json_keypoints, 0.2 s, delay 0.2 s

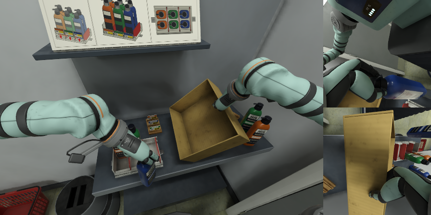R 452 -330 1127, 73 -46 -50, -8 67 -74, 0, tips 13 33 104, 17 45 105, 3 43 105. L 296 -6 1082, 20 -15 -97, 54 84 -2, 23, tips 11 -22 104, 17 -57 105, 4 -57 105. Base. Head -11 38. Camera 122 -18 1436, 73 -15 -67, -19 -98 1
{"right": {"points": [363.9, -274.1, 1187.1, 452.4, -336.4, 1134.4, 450.7, -323.1, 1119.6], "thumb": [13.2, 33.1, 104.3], "index": [16.7, 44.6, 105.2], "middle": [3.2, 43.0, 104.9]}, "left": {"points": [272.1, 12.4, 1198.3, 307.7, 12.3, 1081.7, 284.5, -23.8, 1082.5], "thumb": [11.2, -21.6, 104.0], "index": [16.5, -56.6, 105.4], "middle": [3.8, -57.4, 105.1]}, "base": [0.0, 0.0, 0.000], "head": [-0.196, 0.660]}

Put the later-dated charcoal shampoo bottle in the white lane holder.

{"right": {"points": [358.7, -273.4, 1189.4, 447.4, -335.5, 1136.9, 445.7, -322.2, 1122.1], "thumb": [16.7, 54.9, 94.4], "index": [16.7, 29.6, 98.2], "middle": [3.9, 37.2, 101.5]}, "left": {"points": [266.8, 13.3, 1200.9, 298.6, 6.6, 1084.6, 283.8, -16.5, 1085.1], "thumb": [15.2, -59.3, 85.2], "index": [16.5, -29.3, 93.4], "middle": [4.4, -43.3, 99.1]}, "base": [27.7, 3.4, 0.042]}
